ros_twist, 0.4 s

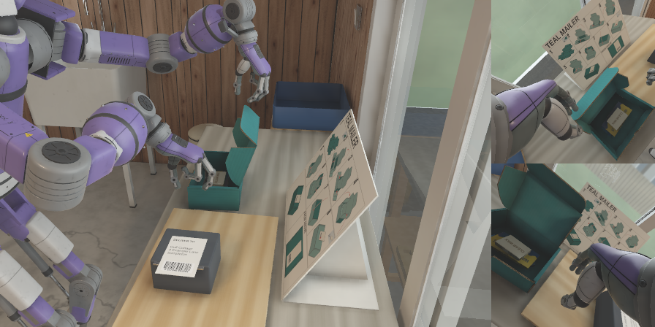R 473 5 115, 5 -1 -100, 100 8 5, 53, tips 15 13 125, 23 81 126, 6 81 125, -10 40 66. L 576 256 265, -36 3 -93, -90 27 35, 29, tips 15 -25 124, 24 -69 125, 6 -69 125, -10 -40 66. Base. Camera 700 -872 646, -9 88 -47, 99 11 1

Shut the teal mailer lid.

right_twist: {linear: {x: -0.012, y: -0.103, z: 0.025}, angular: {x: -0.40, y: -0.32, z: 0.92}}
right_gripper: {position: 0.053}
right_thumb: {thumb_x: 0.000, thumb_y: 0.000, thumb_z: 0.000}
right_index: {index_x: 0.000, index_y: 0.000, index_z: 0.000}
right_middle: {middle_x: 0.000, middle_y: 0.000, middle_z: 0.000}
right_ring: {ring_x: 0.000, ring_y: 0.000, ring_z: 0.000}
left_twist: {linear: {x: 0.105, y: -0.128, z: -0.025}, angular: {x: 0.16, y: 0.33, z: 0.62}}
left_gripper: {position: 0.029}
left_thumb: {thumb_x: 0.000, thumb_y: 0.000, thumb_z: 0.000}
left_index: {index_x: 0.000, index_y: 0.000, index_z: 0.000}
left_middle: {middle_x: 0.000, middle_y: 0.000, middle_z: 0.000}
left_ring: {ring_x: 0.000, ring_y: 0.000, ring_z: 0.000}
cmd_vel: {linear: {x: 0.000, y: 0.000}, angular: {z: 0.000}}
